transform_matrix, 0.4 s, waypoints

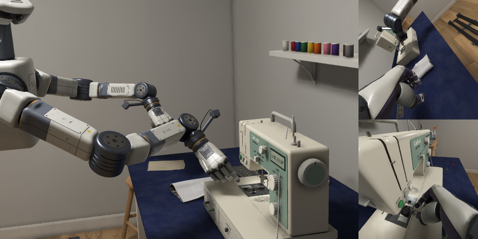R 726 -232 873, 61 4 -79, 0 -100 -5, 0, tips 15 36 124, 16 58 125, 6 44 74, -10 40 66, -22 39 60. L 570 203 895, 17 3 -98, -25 97 -2, 19, tips 15 -30 124, 21 -63 125, 4 -64 125, -13 -64 122, -28 -66 109. Base. Camera 328 -1536 1342, 17 96 -20, 98 -19 -5
right matrix: 0.791 0.003 0.611 0.726 -0.026 -0.999 0.038 -0.232 0.611 -0.046 -0.790 0.873; gripper: 0.000; thumb: 0.015 0.036 0.124; index: 0.016 0.058 0.125; middle: 0.006 0.044 0.074; ring: -0.010 0.040 0.066; little: -0.022 0.039 0.060
left matrix: -0.952 -0.252 0.173 0.570 -0.251 0.968 0.027 0.203 -0.174 -0.017 -0.985 0.895; gripper: 0.019; thumb: 0.015 -0.030 0.124; index: 0.021 -0.063 0.125; middle: 0.004 -0.064 0.125; ring: -0.013 -0.064 0.122; little: -0.028 -0.066 0.109
base: 0.000 0.000 0.000

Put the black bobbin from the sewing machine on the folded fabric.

right matrix: 0.791 0.002 0.612 0.763 -0.026 -0.999 0.038 -0.234 0.611 -0.046 -0.790 0.852; index: 0.015 0.058 0.125; little: -0.021 0.039 0.060
left gripper: 0.018; thumb: 0.015 -0.029 0.124
